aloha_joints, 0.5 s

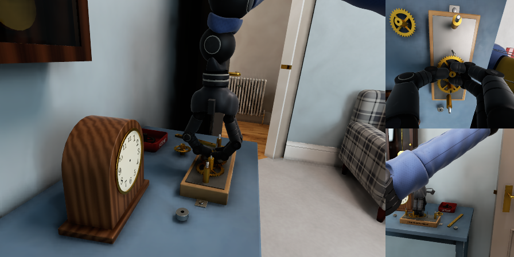R joints 119 28 -121 124 -64 14 -9, 603 -102 53, -4 -2 -100, -98 -18 5, 0, tips 0 -12 158, 15 11 160, -15 8 159. Torso joints 540. Base. Camera 443 401 299, 38 -87 -32, -91 -42 7
[2.081, 0.491, -2.117, 2.170, -1.111, 0.251, -0.150, 0.00, 0.000, -0.012, 0.158, 0.015, 0.011, 0.160, -0.015, 0.008, 0.159, 0.540, 0.000, 0.000, 0.000]

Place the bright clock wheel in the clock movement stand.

[2.081, 0.491, -2.117, 2.171, -1.111, 0.251, -0.150, 0.12, 0.000, -0.021, 0.159, 0.015, 0.020, 0.160, -0.015, 0.020, 0.160, 0.540, 0.000, 0.000, 0.000]
